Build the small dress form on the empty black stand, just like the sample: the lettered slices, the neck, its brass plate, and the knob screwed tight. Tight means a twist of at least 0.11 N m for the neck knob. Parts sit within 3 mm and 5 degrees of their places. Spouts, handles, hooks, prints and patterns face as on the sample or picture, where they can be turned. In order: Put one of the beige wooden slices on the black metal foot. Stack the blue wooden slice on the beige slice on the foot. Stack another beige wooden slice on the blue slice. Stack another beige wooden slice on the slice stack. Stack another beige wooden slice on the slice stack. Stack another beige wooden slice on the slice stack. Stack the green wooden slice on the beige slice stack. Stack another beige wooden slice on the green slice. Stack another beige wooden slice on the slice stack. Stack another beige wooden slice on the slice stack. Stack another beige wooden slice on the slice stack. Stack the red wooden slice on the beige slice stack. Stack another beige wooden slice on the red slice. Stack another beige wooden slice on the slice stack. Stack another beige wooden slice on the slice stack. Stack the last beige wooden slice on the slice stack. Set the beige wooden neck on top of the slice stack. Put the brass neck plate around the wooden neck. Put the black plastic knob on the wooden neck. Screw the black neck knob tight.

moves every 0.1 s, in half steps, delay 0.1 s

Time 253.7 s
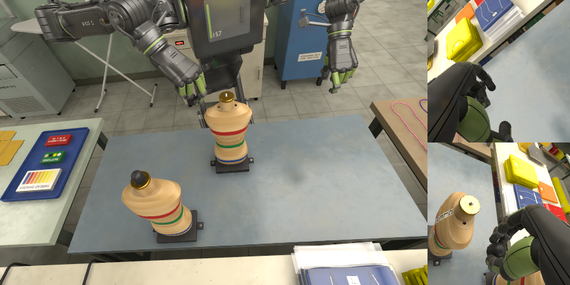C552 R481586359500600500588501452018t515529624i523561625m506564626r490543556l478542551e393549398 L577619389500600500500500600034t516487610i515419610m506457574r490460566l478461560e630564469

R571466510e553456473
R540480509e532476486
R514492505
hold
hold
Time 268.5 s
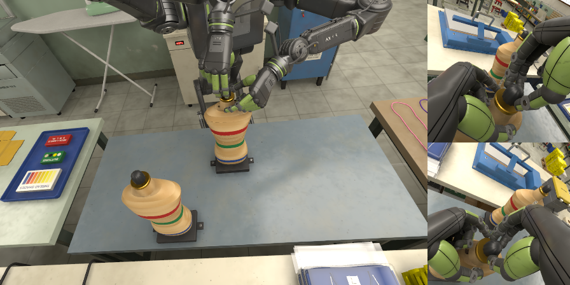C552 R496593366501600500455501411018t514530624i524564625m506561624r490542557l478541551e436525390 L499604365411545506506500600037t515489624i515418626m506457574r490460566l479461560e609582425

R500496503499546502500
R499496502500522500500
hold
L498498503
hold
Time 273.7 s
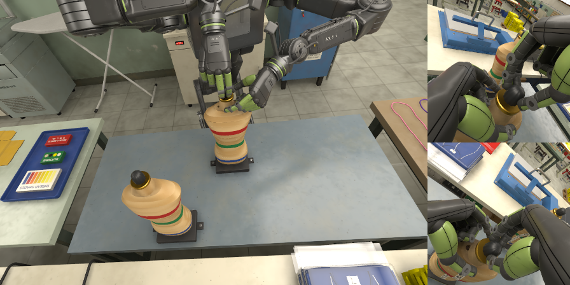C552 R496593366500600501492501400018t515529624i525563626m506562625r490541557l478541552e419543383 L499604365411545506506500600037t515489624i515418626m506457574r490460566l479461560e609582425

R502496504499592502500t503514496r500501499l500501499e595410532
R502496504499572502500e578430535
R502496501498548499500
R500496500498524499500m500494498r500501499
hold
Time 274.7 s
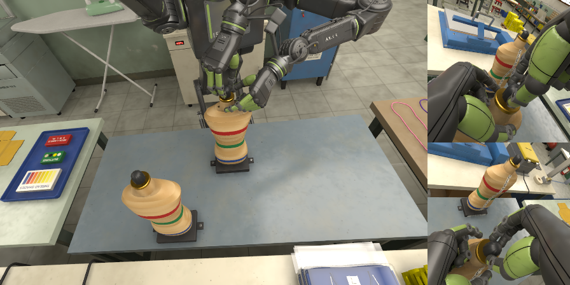C552 R496593366500600500434500425020t516528625i524564627m507562626r490543556l478542551e440526388 L499604366411545506506500600037t515489624i515418626m506457574r490460566l479461560e609582425

R498494503500450500500t499496500i500503500m500504500
R496496502500420500500t500493499i500509499m500509499r500499502l500499501
R496498502503398500500t500494500i499508499m500508499
R497498500503390500500t500498500i499504499m500505500r500498506l501498505e389546508
R497498500500388500500m500501500r500499504l501499504
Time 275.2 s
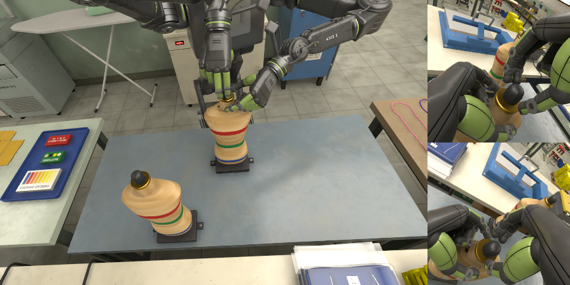C552 R496592366500600501506501400035t515521624i524572625m507571625r490541559l478540553e419532390 L499604366411545506506500600037t515489624i515418626m506457574r490460566l479461560e609582425

R499498502500394500500i500499500l501499506
R500500500500402500500i500499500r500500502
R503500500500406500500l500499503e448552505
R503500502502410501500r500500502
R503498502503412500500r500500502l500500501e487562484
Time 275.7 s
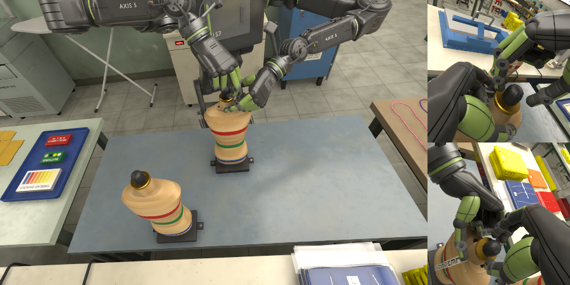C552 R496592366499600500584501445034t515522624i524571625m507571625r490540563l478539559e401546391 L498604365411545506506500600037t515489624i515418626m506457574r490460566l479461560e609582425

R503500502503410500500r500500502e504588466
R502500501500406500500r500500502e529592455
R504500501500398500500
R506500502501392498500
R505500503501402498500
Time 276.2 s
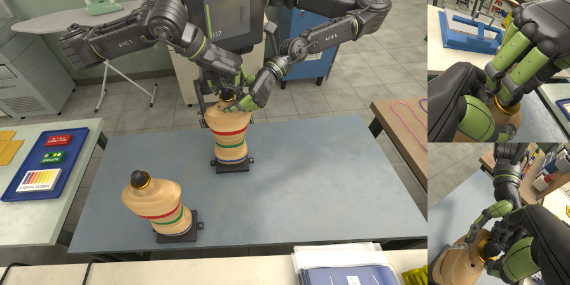C552 R497592365500600500595500533034t515522624i524571625m507571625r490540565l478539559e409565381 L498604365411545506506500600037t515489624i515418626m506457574r490460566l479461560e609582425

R504498505500422500500
R502498504500452500500
R500498503500480500500
hold
hold
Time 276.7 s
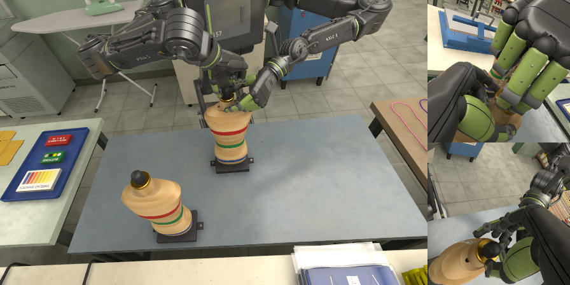C552 R497592366500600500575500567034t515522624i524571625m507571625r490540566l478539559e418567377 L499604366411545506506500600037t515489624i515418626m506457574r490460566l479461560e609582425

hold
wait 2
R500500503
R500500503
hold
hold
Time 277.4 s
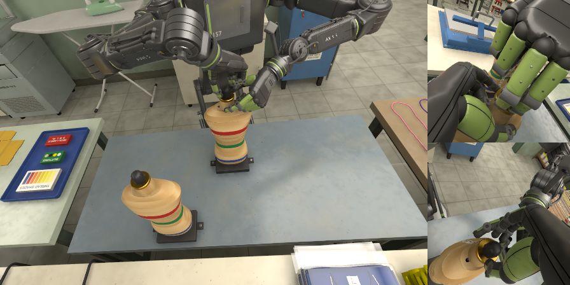C552 R497592365500600500575500566034t515522624i524571625m507571625r490540566l478539559e418567377 L499604365411545506506500600037t515489624i515418626m506457574r490460566l479461560e609582425

R500498503500504500500t500507500i500493500m500493500
R498498503500512500500t500512500i500488500m500488500
R498500503500528500500t500509500i500491500m500491500
R498500503499546502500t500503499i500500499m500501499
R498502503497570500500t502508497i499499498m499501498r500500498l500500498e447486527
R498500503497588500500t503513496i499496498m499498498r500500497l501500497
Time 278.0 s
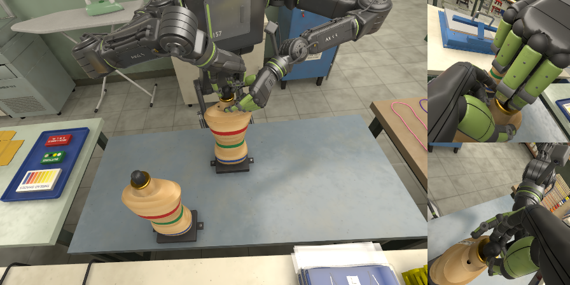C552 R497592365499600500590501543021t514528625i524565625m507564625r490540565l478539559e410566381 L499604365411545506507500600037t515489624i515418626m506457574r490460566l479461560e609582425

R497498505498596499500
R498496503498596499500t503512497i499492498m500494498r500500497l501501497
R499496504498596499500i498491498r500500497e478468521
R499496504500596500500l500500498
R498496503500596500500r500500497l500500498
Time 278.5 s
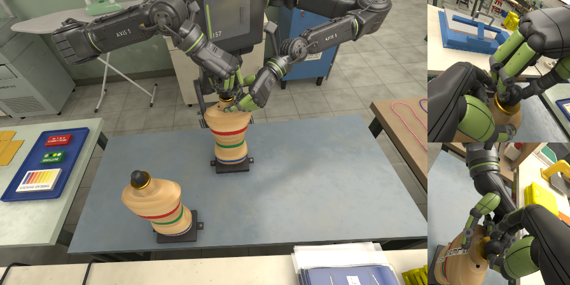C552 R496593366500600500591500457018t514531624i524565625m506563624r491540561l479540555e401558387 L498604365411545506506500600037t515489624i515418626m506457574r490460566l479461560e609582425

R499496502498596499500e533456491
R500494503498598499500r500501497l500501498
R499494504498600499500
R500496503500600500500e586450477
R502496504500600500500m500496499r499501499l500501499
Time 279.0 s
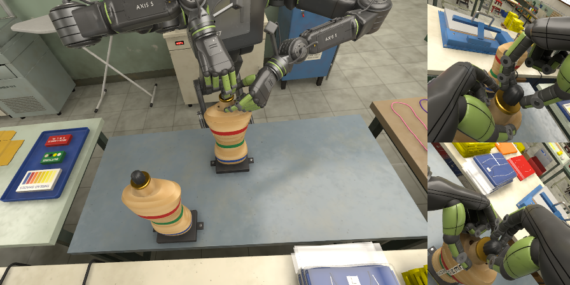C552 R496593366500600500522500402018t515531624i524565625m506563624r491541557l479541552e416546383 L499604365411545506506500600037t515489624i515418626m506457574r490460566l479461560e609582425

R502496504499600502500e597434497
R502496504499598502500e599406523
R502496504497584500500r500502499e585412535
R500496503498564499500e566438534
R500496500500538500500
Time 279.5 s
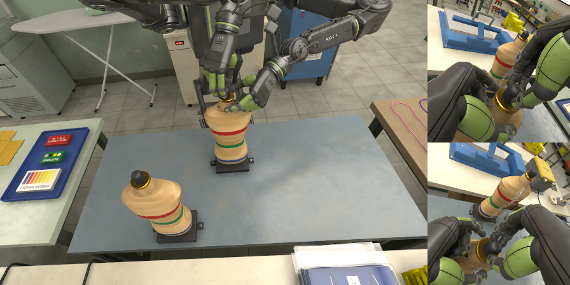C552 R496593366500600500440500420018t515531624i524565625m506563625r490543556l478542551e439526388 L499604366411545506507500600037t515489624i515418626m506457574r490460566l479461560e609582425

R500496500500516500500e517488507
hold
hold
hold
hold
R498496503
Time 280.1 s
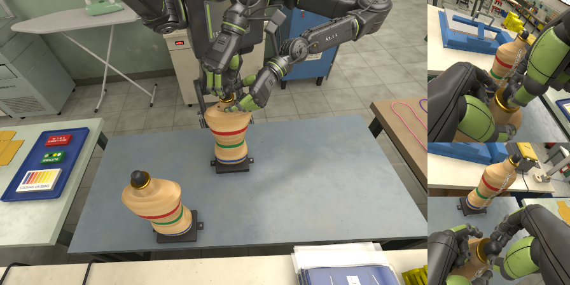C552 R496593366500600500431500428018t515530624i524565625m506563625r490543556l478542551e441525389 L499604366411545506506500600037t515489624i515418626m506457574r490460566l479461560e609582425

hold
R496496502
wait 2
R498494503500494500500t501511497i499492498
R498492503500486500500t501505499i500496499m500498499
R498492503500470500500t500499500i500501500m500501500
R499492502500450500500t500498500i500503500m500503500
